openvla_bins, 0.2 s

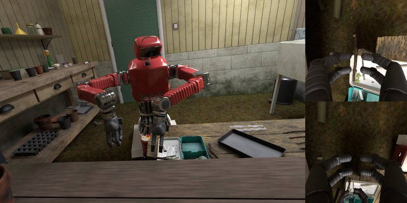R -178 210 775, 14 93 34, -7 -34 94, 17, tips 18 -17 131, 18 16 130, -18 17 130, -18 -16 130. L 21 244 769, -8 99 10, 8 -10 99, 20, tips 18 18 130, 18 -18 130, -18 -18 130, -18 18 131. Camera 594, -11 -92 -37

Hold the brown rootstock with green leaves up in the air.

128 128 128 128 128 128 35 128 128 128 128 128 128 128 128 128 128 128 128 128 128 128 128 128 128 41 128 128 128 128 128 128 128 128 128 128 128 128
